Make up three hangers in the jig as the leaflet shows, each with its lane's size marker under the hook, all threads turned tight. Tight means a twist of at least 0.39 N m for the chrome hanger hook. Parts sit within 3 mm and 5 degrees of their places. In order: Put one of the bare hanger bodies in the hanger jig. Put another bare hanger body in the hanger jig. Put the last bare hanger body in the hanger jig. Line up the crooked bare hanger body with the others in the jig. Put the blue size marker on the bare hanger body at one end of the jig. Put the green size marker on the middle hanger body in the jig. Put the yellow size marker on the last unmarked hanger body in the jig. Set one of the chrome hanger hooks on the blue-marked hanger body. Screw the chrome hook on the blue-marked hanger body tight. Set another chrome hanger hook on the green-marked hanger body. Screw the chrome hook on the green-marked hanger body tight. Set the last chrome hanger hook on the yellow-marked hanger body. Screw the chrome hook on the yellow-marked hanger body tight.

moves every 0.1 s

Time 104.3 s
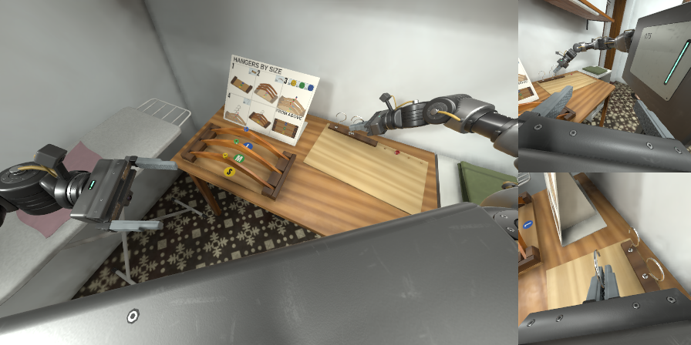C557 R596633394447570548567500574003e644563302 L457576288599512503502506400110e349585237

R447488493500496500500
R446489494500496500500
R446491495500496500500
R446491497500496500500
R445492497500496500500e484502522
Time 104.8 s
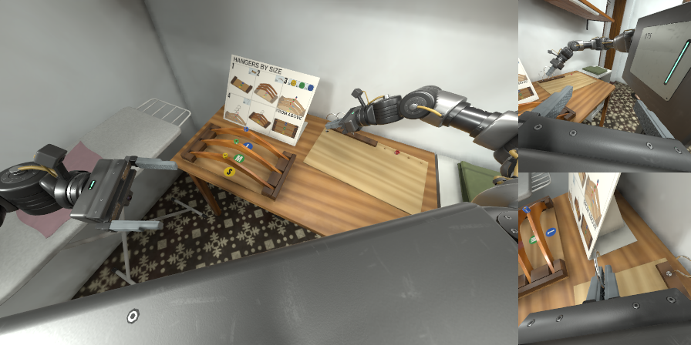C557 R567627391444570544562499579003e639565309 L457576288599512503502506400110e349585236

R446493496500496500500e482503523
R446492496500496500500
R446492496499496500500
R447491496499497500500
R446491495500497500500
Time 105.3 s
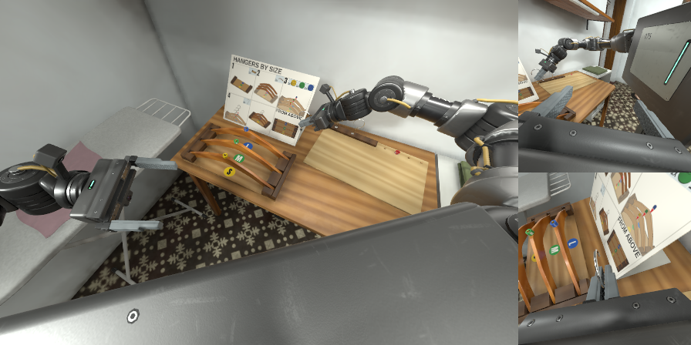C557 R539623389442571540556500583003e627568322 L457576288599512503502506400110e349585236

R446491494500496500500
R446491495500496500500
R446491495500496500500
R447491495500497500500
R450491495500497500500e463496522
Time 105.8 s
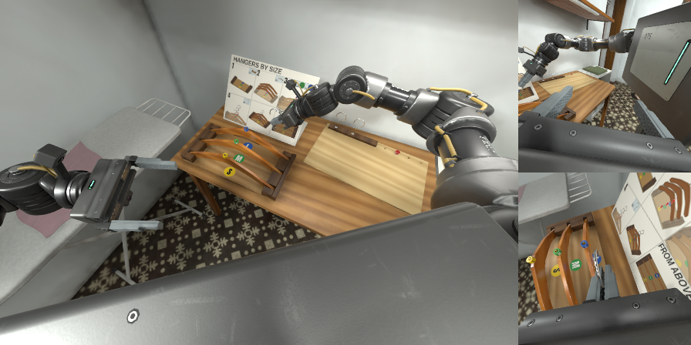C557 R510618386439571536551500586003e609569335 L457576288599512503502506400110e349584236

R454491495500497500500
R466493496501497500500
R478496497
R490498498
hold
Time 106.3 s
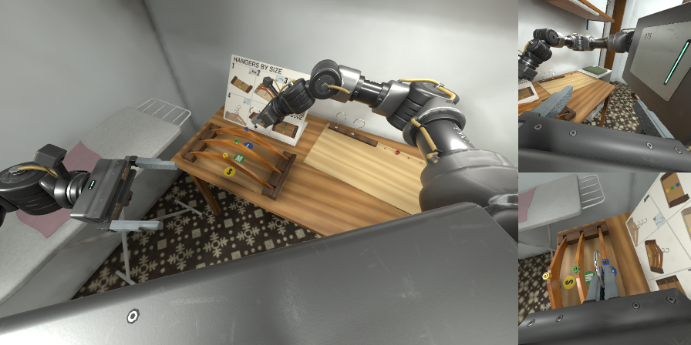C557 R494616384438571534547499588003e596568342 L457576288599512503502506400110e349585236

hold
R492501504
R484502509
R479502511
R479503511
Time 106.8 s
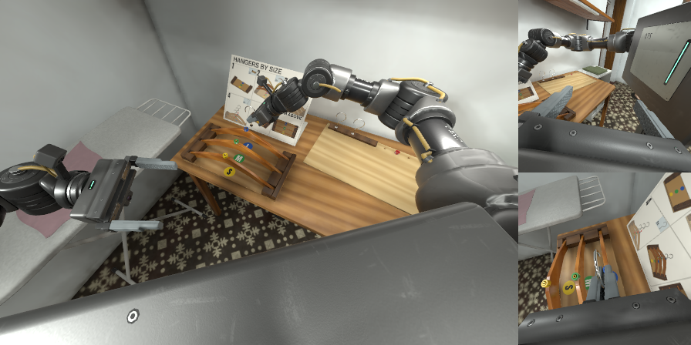C557 R488616387438571534547500588003e590568343 L457576288599512503502506400110e349585236

R484504508
R492505504
R498505502
R500505501
R500505500
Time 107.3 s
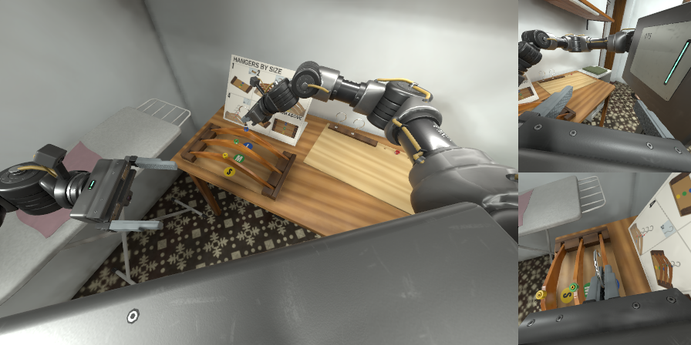C557 R484619389438571534547500588003e585570345 L457576288599512503502506400110e349585236

R500505500
R500505500
R500505500
hold
hold
